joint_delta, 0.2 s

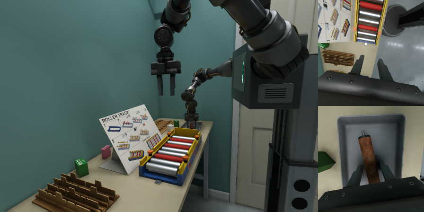R joints 83 55 -126 111 -64 -27 53, 382 -461 22, 1 -26 -97, -100 -4 0, 50. L joints 135 31 -118 119 -70 31 -110, 450 230 388, 0 0 -100, -97 24 0, 40. Torso joints 855. Base. Camera 327 861 452, 24 -95 -18, -97 -23 -5

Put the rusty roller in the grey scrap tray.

R533514507534461513521500 L500501500501500500501500 B500500500
